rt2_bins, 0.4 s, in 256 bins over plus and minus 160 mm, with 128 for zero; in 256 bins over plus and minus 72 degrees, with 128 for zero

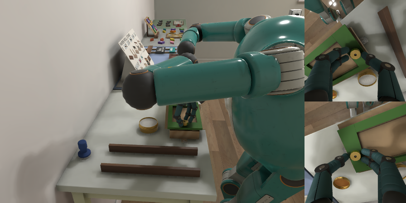R 331 -101 71, 1 -1 -100, 6 100 -1, 29, tips 0 -24 145, 12 23 146, -12 22 146. L 295 65 71, -1 1 -100, 44 90 0, 29, tips 0 23 146, 12 -22 146, -12 -23 147. Base. Camera 174 802 563, 28 -83 -48, -95 -31 -3

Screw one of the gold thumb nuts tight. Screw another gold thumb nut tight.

0 129 129 128 128 128 209 197 128 128 128 128 128 128 128 128 128 128 128 128 128 127 207 197 128 128 128 128 128 128 128 128 128 128 128 128
